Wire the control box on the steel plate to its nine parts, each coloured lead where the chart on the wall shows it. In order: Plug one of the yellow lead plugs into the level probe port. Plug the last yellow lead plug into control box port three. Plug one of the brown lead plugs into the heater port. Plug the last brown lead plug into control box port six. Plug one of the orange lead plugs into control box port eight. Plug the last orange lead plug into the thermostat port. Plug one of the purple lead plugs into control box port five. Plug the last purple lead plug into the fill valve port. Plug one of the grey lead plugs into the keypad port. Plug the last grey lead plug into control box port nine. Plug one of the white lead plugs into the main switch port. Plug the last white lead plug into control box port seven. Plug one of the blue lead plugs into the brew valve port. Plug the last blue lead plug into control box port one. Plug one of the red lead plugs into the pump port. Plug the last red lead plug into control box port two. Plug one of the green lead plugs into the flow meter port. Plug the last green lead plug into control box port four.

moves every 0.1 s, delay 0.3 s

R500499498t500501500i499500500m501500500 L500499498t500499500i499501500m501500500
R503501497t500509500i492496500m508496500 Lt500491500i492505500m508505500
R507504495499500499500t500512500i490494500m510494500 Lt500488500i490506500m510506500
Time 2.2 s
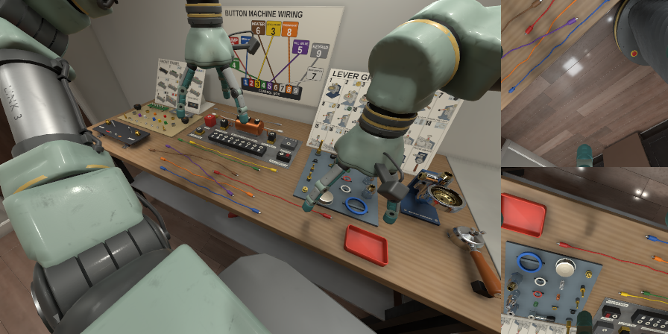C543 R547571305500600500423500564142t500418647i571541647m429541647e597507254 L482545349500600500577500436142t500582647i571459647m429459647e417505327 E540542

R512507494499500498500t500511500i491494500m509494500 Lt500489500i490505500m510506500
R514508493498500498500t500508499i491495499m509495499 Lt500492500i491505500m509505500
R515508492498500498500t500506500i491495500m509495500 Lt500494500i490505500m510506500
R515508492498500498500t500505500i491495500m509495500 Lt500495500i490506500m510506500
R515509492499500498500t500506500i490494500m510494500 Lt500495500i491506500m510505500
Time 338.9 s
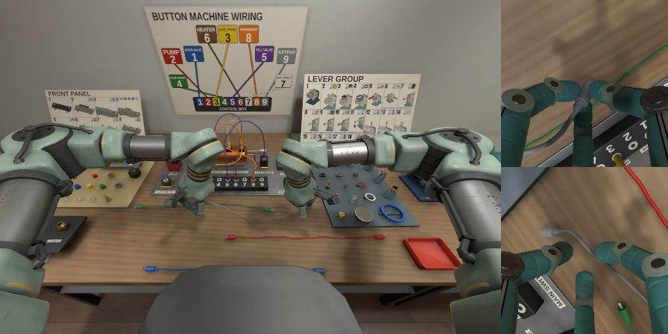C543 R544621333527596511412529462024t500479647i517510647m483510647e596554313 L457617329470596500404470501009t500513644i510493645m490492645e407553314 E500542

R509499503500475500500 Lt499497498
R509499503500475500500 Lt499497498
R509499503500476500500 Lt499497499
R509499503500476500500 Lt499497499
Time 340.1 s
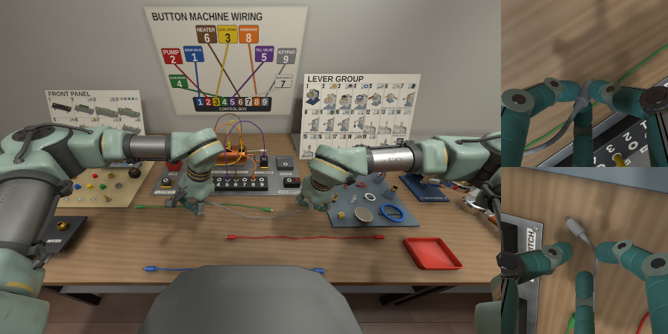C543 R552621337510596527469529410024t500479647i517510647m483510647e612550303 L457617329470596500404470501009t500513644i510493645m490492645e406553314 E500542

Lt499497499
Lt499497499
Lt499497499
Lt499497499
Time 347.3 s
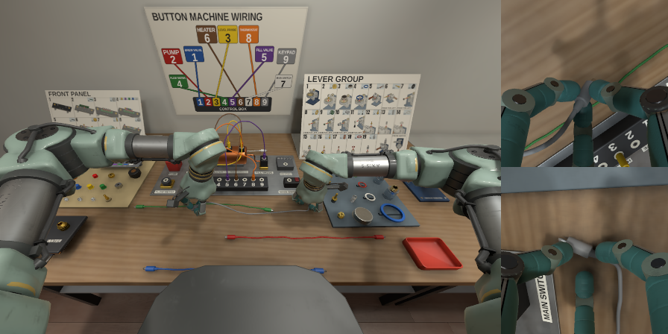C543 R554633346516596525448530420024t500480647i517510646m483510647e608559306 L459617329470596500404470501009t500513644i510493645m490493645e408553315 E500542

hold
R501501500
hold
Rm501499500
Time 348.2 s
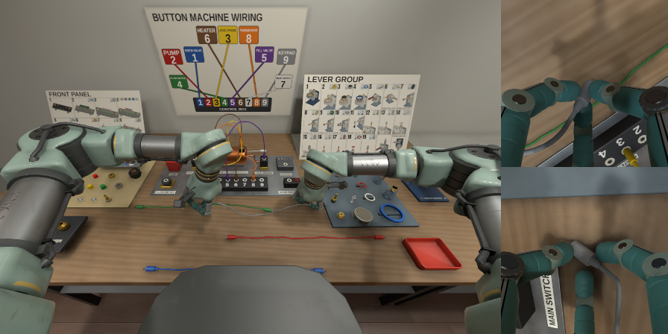C543 R555634348516596525448529420023t500480646i517510646m484509646e608559306 L462617330470596500404470501009t500513644i510493645m490492645e411553316 E500542

Rt500505498m505497497
hold
R501500499t500504499i495495498
Rt500505498i494494497m502498498
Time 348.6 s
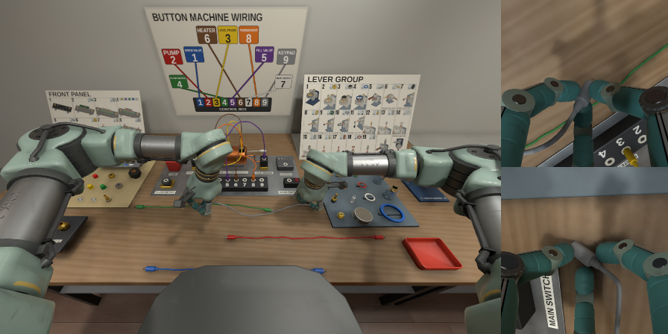C543 R555634348516596525448529420019t500481646i517510646m488507645e608559306 L462617330470596500404470501009t500513644i510493645m490492645e411553316 E500542

Rt500506498i493493497m503498498
R501498499i492493496m504498498
R501494499t500508497i491492495m505498498
R499487496i490491494m506497497
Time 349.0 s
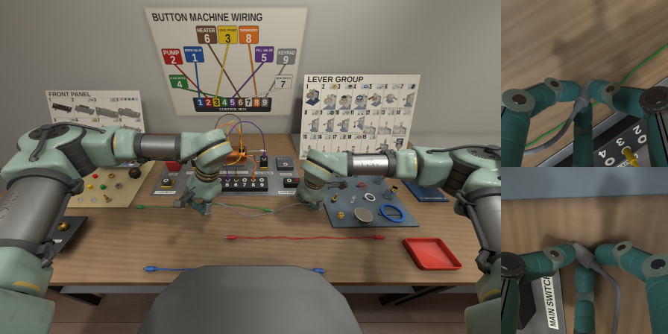C543 R555634348516596525448529420014t500482646i515510645m492505643e608559306 L462617329470596500404470501009t500513644i510493645m490492645e411553316 E500542

R496479492t500509496i489490494m507497496
R492471487t500508497i488491494m509496495
R489466483t500509496m510496494
R491472485i487493493m509496495
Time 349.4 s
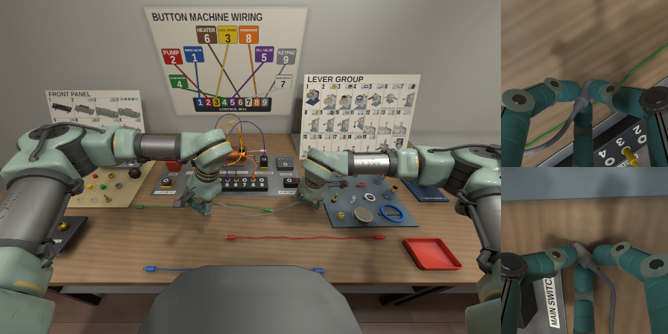C543 R555633348516596525448529420010t500485645i514509645m493503643e608558306 L462617329470596500404470501009t500513644i510493645m490492645e411553316 E500542

R494482490t500510496
Rm509496495
R499497498i487492493m510496495
Rt500510495
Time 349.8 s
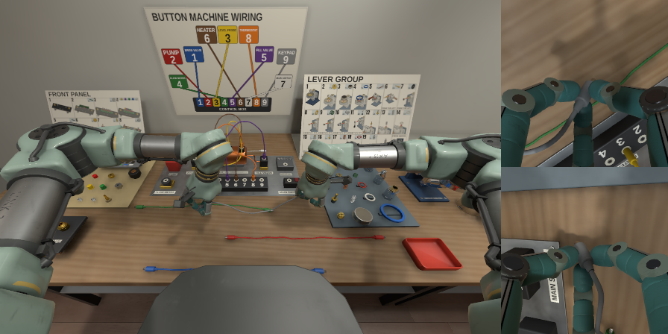C543 R552623344516596525448529420008t500486645i513507645m493502642e608552306 L462617329470596500404470501009t500513644i510493645m490492645e411553316 E500542

hold
hold
R498492504501508503500 L505494501501499500500
R497486509501515505500 L510489503501497499500
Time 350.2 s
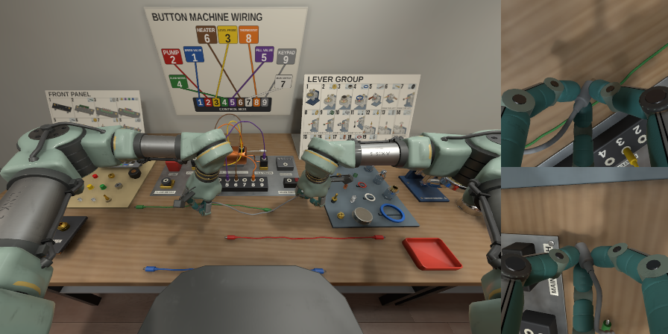C543 R552622343516596525448529420007t500487645i512508645m493502643e608551306 L462617329470596500404470501009t500513644i510493645m490492645e411553316 E500542

R496480514501522508500t500508496i489493494m509497495 L515484506501496499500
R496478515501523508500t500506497i491494496m506498497 L516483506501495500500
R495478516501524509500 L516484506501495500500
R495478515501524509500 L516484506502495500500
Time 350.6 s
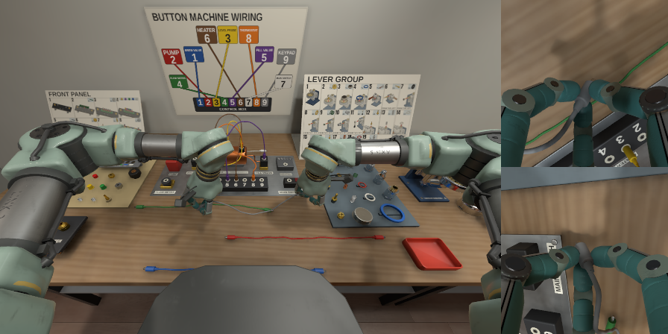C543 R552620344515596524442528423007t500487645i512508645m493502643e608551306 L463616330471596500404471500009t500513644i510493645m490492645e412553317 E500542

R495478515501524509500 L516484506502495499500
R495478515501524508500 L516483506502495500500
R496478515502524508500 L515483506501495500500
R496478515502524508500 L515483506501495500500
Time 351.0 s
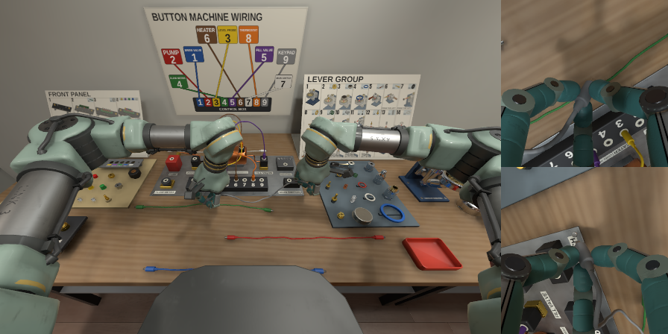C543 R550614349512597521422522442008t500486645i512508645m493503643e607550307 L469611332471596500405471494009t500513644i510493645m490492645e417550318 E500542

R495477515502524509500 L515483506501495499500
R495478515501523509500 L516484506502495499500
R495478515501523509500 L516484506502495499500
R495478515501524509500 L516484506502495500500
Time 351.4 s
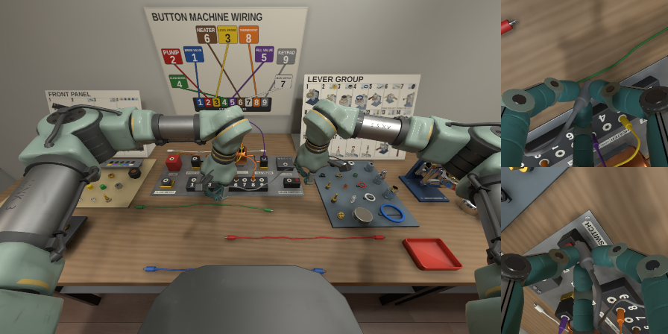C543 R549606355508598520406514469008t500486645i512508645m493503643e605549308 L474605335471596499405471487009t500513644i510493645m490493645e423546320 E500542

R495478515501524508500 L516483506502495500500
R495478515501524508500 L515483506501495500500
R495478515502524508500 L515483506501495499500
R495478514502524509500 L515484506501495499500
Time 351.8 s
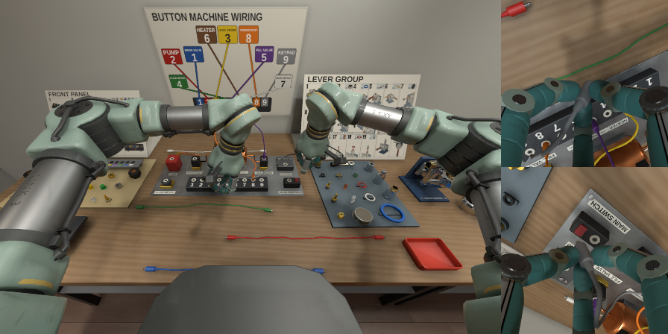C543 R547600359503598520400505492008t500486645i512508645m493503643e603549309 L479601337472596500406472482009t500513644i510493645m490493645e427543320 E500542

R495480514502524509500 L515484505502495499500t500497498
R496482514501524509500 L515484505502495500500
R496487515501524508500 L516483506502495500500
R496490516501524508500 L516484507502495500500
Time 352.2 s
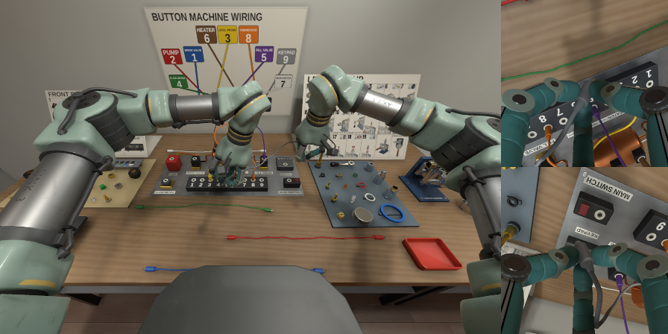C543 R545593365499598521403494522008t500486645i512508645m493503643e600547310 L485595339472596499407473476009t500513644i510493645m490493645e434539321 E500542

R496497518502523508500 L516485507502494500500
R496503521502523509500 L515487508502493499500
R497512523502524509500 L514491508501493499500
R498518524501524509500 L511496509499493499500
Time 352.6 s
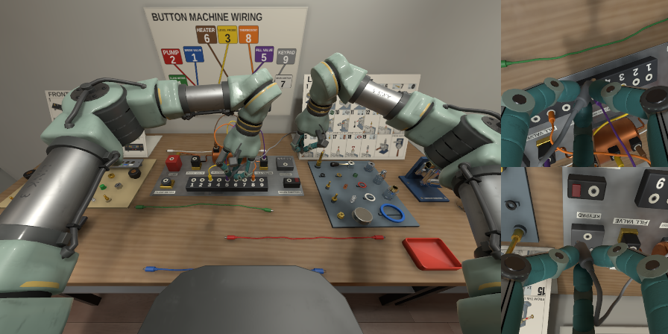C543 R544589370496597522412486545008t500486645i512508645m493503643e598547312 L490591341472596499408473471009t500513644i510493645m490493645e439536321 E500542

R498524524501524509500 L508501509498493500500
R497527524502524508500 L505506509497493500500
R497529523502524508500 L503511509496493500500
R497531522502523508500 L501514509496493499500
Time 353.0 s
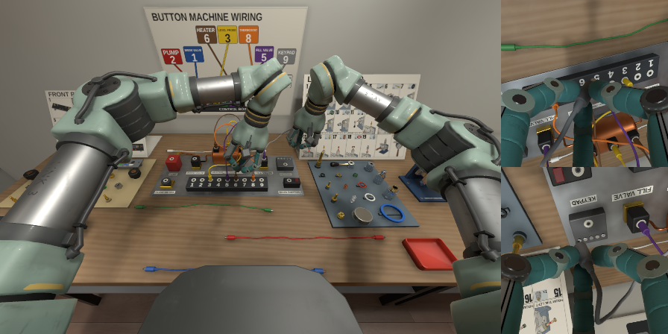C543 R543592377493597525428477566008t500486645i512508645m493503643e595552313 L495588344473596498411474463009t500513644i510493645m490493645e445534321 E500542

R495540522501520507500 L500516509496493499500
R494550523501516506500 L499516508496494499500
R493550520501512504500 L499514506497495500500
R495541515501509503500t500508496i489493494m508497496 L498510505498496500500
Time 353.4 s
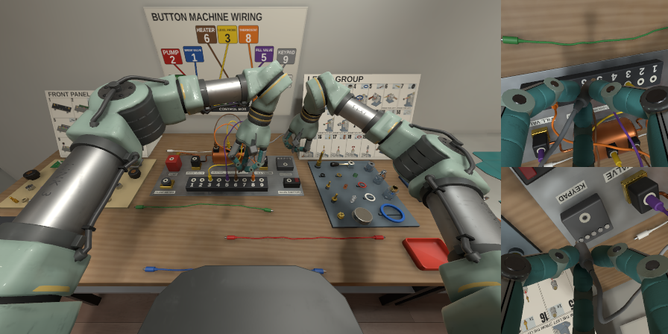C543 R543601386491595529451471582008t500486645i512508645m493503643e591561315 L496591348473596492414472457009t500513644i510493645m490493645e449537321 E500542

R496524508t500509496i487492493m510496495 L499506502
Rt500510495i487491492m511495494
hold
hold
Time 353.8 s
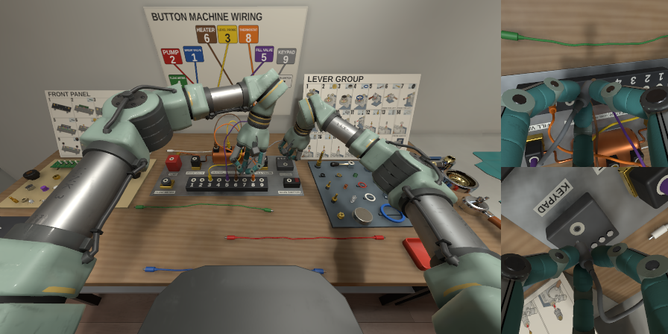C543 R541618393490595531468468589008t500486645i512508645m493503644e584572316 L496596350474596486417471453009t500513644i510493645m490493645e451541322 E500542

Rt500507497i491494495m507498497
hold
R500500499
R500502499m507498496
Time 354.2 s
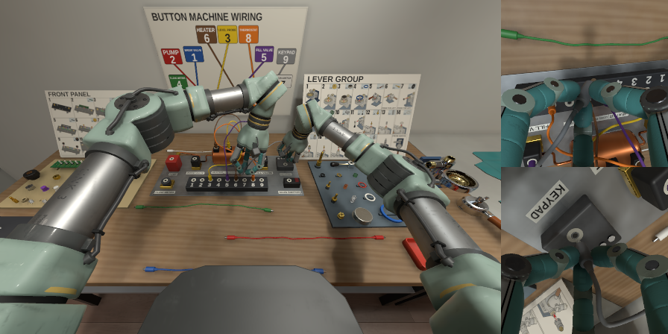C543 R541620394490594531469467589007t500487645i512508645m493502644e584573316 L496597350474596486417471452009t500513644i510493645m490493645e451541322 E500542

R500504499
R500505498
R499505498
R499506499
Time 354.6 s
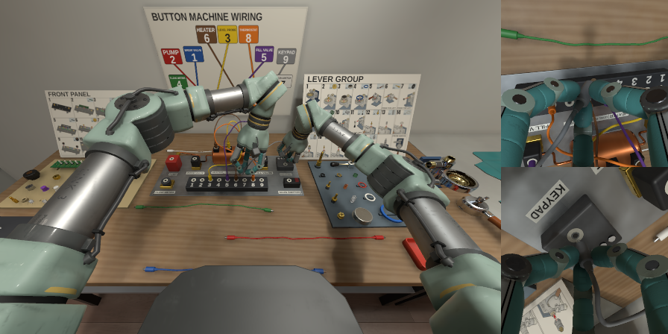C543 R541620394490594531469467589008t500486646i512508645m493502644e584573316 L496597350474596486417471452009t500513644i510493645m490493645e451541322 E500542

R499506499
R499507499
R500507499m508497495
R500506499500500500500t500509495i489492494m510496494
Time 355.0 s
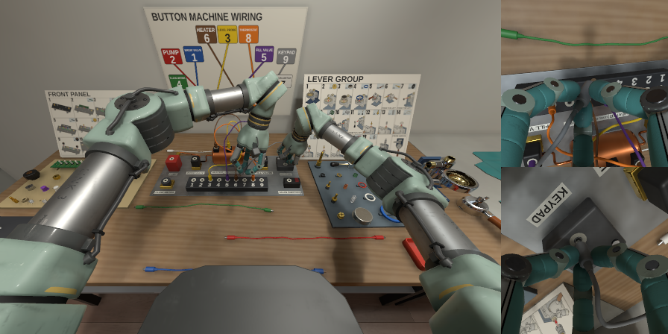C543 R541623394490594531469467589008t500486646i512508645m493502644e584575316 L496597350474596486417471452009t500513644i510493645m490493645e451541322 E500542

Rt500509495i488491493m511495493
Rt500510495i487490492m512494493
R499503498500500500500 Li483504490
hold
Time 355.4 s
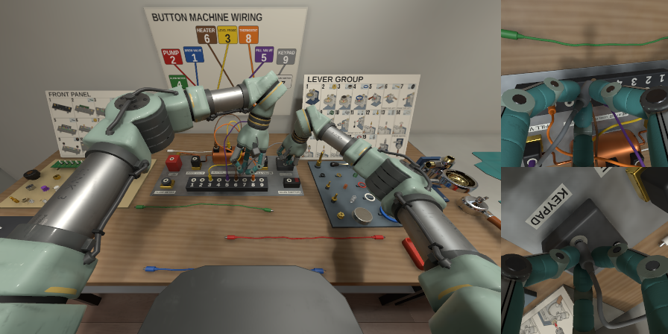C543 R541624395490594532469467589007t500487645i512509645m493503644e584576316 L496597351474596486417471452009t500513644i510493645m490493645e451541322 E500542

Lt500497499
Li483504491
Rt500512494i484488490m515493491
R499503498502500499500t500517490i477484483m521489484
